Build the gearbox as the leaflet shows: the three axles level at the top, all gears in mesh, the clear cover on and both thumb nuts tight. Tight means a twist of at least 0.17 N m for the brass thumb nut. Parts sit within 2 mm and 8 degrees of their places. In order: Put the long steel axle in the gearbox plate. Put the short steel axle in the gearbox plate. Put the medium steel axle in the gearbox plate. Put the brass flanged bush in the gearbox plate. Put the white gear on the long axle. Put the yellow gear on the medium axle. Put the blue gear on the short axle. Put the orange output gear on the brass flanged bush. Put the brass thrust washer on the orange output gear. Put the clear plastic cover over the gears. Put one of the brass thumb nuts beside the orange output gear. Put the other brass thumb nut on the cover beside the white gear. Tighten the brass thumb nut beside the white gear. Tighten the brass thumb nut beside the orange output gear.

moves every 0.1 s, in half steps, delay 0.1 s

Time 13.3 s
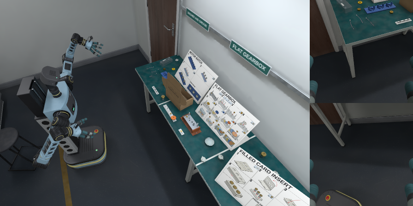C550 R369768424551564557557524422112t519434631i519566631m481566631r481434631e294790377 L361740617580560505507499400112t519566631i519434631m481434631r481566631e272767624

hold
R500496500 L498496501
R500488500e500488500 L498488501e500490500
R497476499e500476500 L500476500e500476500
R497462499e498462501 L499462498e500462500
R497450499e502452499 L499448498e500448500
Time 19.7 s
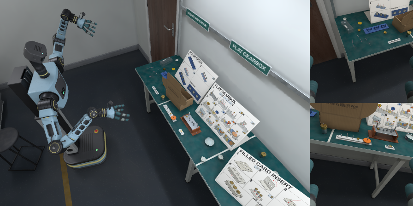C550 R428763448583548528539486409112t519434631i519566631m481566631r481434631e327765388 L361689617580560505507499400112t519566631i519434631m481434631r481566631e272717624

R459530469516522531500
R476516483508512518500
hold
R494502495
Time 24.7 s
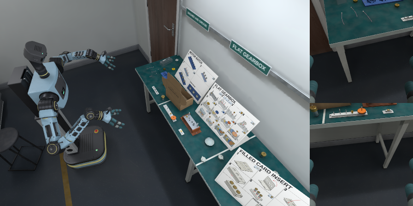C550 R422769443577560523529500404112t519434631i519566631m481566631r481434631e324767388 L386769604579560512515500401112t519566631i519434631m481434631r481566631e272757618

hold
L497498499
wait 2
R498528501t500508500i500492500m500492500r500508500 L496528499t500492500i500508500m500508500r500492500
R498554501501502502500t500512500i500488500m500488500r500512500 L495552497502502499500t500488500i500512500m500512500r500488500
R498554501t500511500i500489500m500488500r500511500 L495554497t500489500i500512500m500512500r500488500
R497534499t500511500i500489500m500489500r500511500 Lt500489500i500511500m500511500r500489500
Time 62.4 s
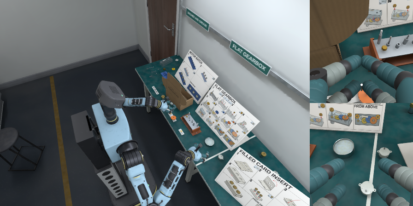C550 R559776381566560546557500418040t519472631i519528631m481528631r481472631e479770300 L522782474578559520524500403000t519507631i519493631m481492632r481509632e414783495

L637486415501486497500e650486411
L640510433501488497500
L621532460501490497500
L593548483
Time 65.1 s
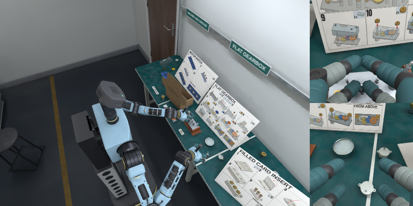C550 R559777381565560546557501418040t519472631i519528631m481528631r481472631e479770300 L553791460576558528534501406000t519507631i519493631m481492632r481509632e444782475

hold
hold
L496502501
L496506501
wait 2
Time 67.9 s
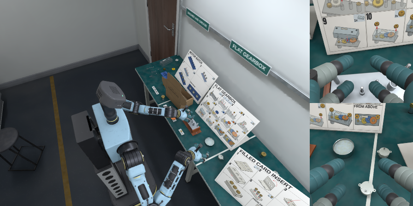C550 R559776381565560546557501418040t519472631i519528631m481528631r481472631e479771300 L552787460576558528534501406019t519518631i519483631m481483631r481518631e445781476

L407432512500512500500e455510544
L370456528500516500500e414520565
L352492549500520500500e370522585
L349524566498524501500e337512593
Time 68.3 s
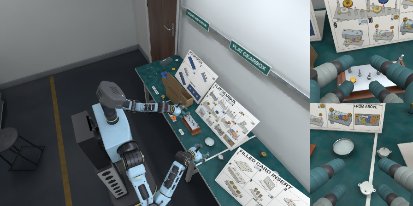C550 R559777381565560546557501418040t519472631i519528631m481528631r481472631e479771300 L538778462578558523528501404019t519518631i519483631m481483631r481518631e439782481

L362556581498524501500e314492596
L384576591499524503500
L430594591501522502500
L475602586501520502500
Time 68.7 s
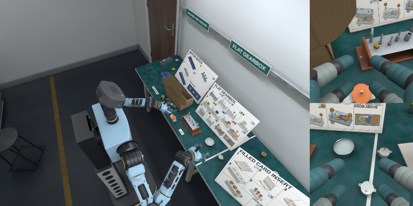C550 R559776381565560546557501418040t519472631i519528631m481528631r481472631e479771300 L518786474580558513516500401019t519518631i519483631m481483631r481518631e413783495

L500598561
L505586536
L500564515e484502497
L497546503
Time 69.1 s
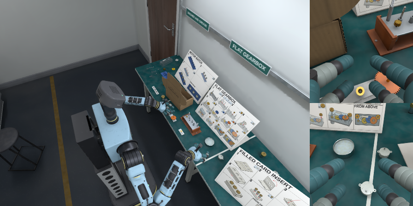C550 R559777381565560546557501418040t519472631i519528631m481528631r481472631e479770300 L517801483581559507509500400019t519518631i519483631m481483631r481518631e400779500

L496526501
hold
hold
hold
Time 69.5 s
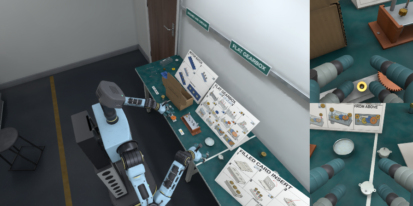C550 R559776381565560546557500418040t519472631i519528631m481528631r481472631e479771300 L517805484581559507509500400019t519518631i519483631m481483631r481518631e399779500

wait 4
L499498498
hold
hold
hold
Lt500495500i500505500m500505500r500496500
L498500501
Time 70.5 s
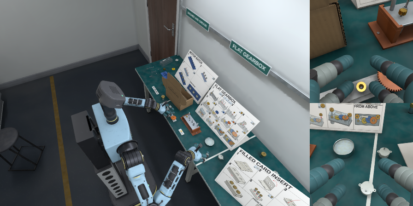C550 R559776381565560546557501418040t519472631i519528631m481528631r481472631e479771300 L517805483581559507509500400019t519518631i519483631m481483631r481518631e399779500

Lt500495500i500505500m500505500r500496500
Lt500495500i500505500m500505500r500496500
Lt500495500i500505500m500505500r500496500
Lt500495500i500505500m500501500r500501500
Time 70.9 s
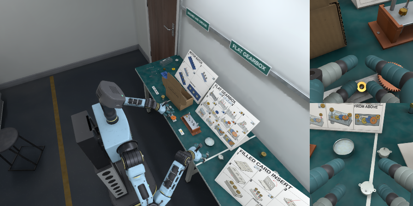C550 R559776381565560546557501418040t519472631i519528631m481528631r481472631e479771300 L517806483581559507509500400006t519511631i519489631m481488631r481514631e399779500

Lt500495500i500505500m500499500r500501500
Lt500497500i500503500m500502499r500499500
Lt500499499i500502499m500506498r500495499
Li500502498
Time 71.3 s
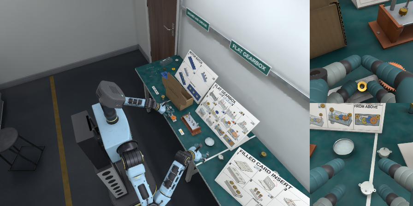C550 R559776381565560546557501418040t519472631i519528631m481528631r481472631e479771300 L517806483581559507509500400000t519507631i519492632m481488631r481514631e399779500

Lt500498499i500504498m500506498r500494498
hold
Li500503499
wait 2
L497494499
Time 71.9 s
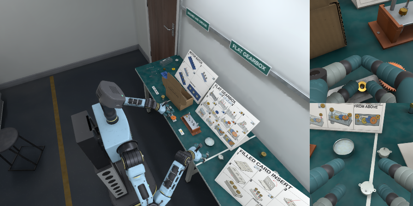C550 R559776381565560546557500418040t519472631i519528631m481528631r481472631e479771300 L517806483581559507509500400000t519506631i519493631m481489631r481514631e399779500

L497488499
L497476499
L497464497
L493444483499506498500
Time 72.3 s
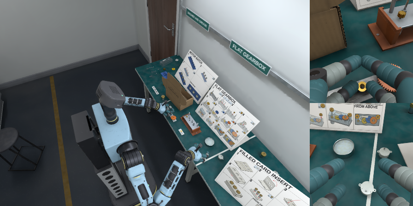C550 R559776381565560546557500418040t519472631i519528631m481528631r481472631e479771300 L517804483581559507509500400000t519506631i519493631m481489631r481514631e399779500

L491424465499512498500
L505408436500522500500
L527402407500532500500e576492510
L559410389500542500500e613496500
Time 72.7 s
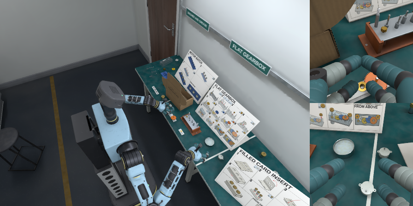C550 R559776381566560546557500418040t519472631i519528631m481528631r481472631e479771300 L518790475581558500500500400000t519506631i519493631m481489631r481514631e405778502

L585424385500548500500
L609442386500552500500
L626460393500552500500
L640482406499552498500
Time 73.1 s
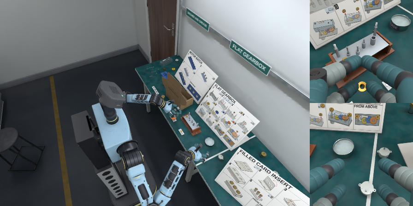C550 R559776381566560546557500418040t519472631i519528631m481528631r481472631e479771300 L531781460579559482478500402000t519506631i519493631m481489631r481514631e420777501

L646504423499548498500
L631528450499540498500
L606546477499528498500
L568552495499516498500
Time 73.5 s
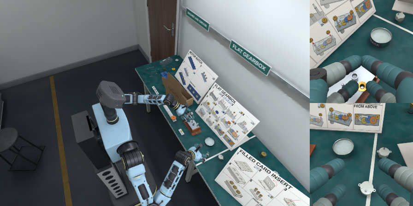C550 R559777381566560546557500418040t519472631i519528631m481528631r481472631e479771300 L553783448572559463454500411000t519506631i519493631m481489631r481514631e442773493

L532548502
L512534505
L501520502499500498500
L499508503
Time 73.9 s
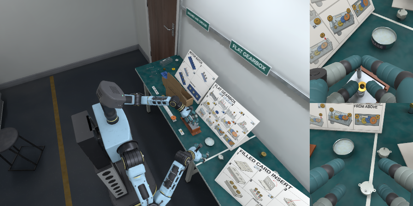C550 R559776381566560546557501418040t519472631i519528631m481528631r481472631e479771300 L559789448570559459450500413000t519506631i519493631m481489631r481514631e448772489

hold
hold
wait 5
L497502503
L497506505
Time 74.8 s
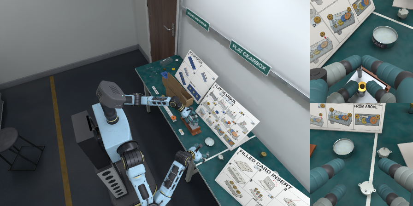C550 R559777381565560546557501418040t519472631i519528631m481528631r481472631e479771300 L559790448570558460450500413000t519506631i519493631m481489631r481514631e447772489

L497510505
L499510503
hold
hold
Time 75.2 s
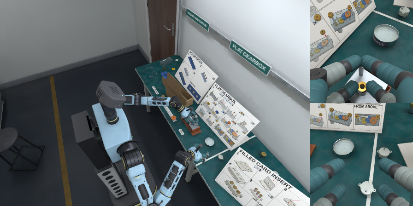C550 R559776381565560546557501418040t519472631i519528631m481528631r481472631e479771300 L559792448570558460450500413000t519506631i519493631m481489631r481514631e447772489

hold
hold
hold
L498504501
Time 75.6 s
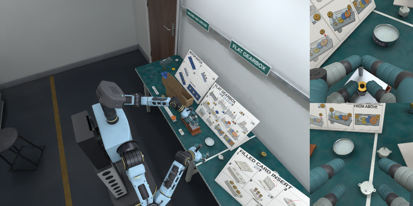C550 R559777381565560546557501418040t519472631i519528631m481528631r481472631e479771300 L559792448570558460450500413000t519506631i519493631m481489631r481514631e447772489

L498508501
L496508501
hold
Lr500495499
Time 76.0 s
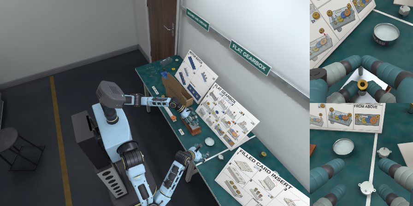C550 R559776381565560546557501418040t519472631i519528631m481528631r481472631e479771300 L559793448570558460450500413000t519506631i519493631m481490631r481513631e447773489

L498502501
hold
hold
L498500501
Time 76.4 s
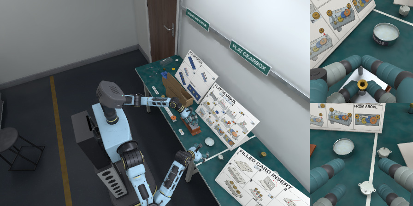C550 R559776381565560546557501418040t519472631i519528631m481528631r481472631e479771300 L559793448570558460450500413000t519506631i519493631m481490631r481513631e447773489

L499496503
hold
hold
L499498503m500504499
L499500503
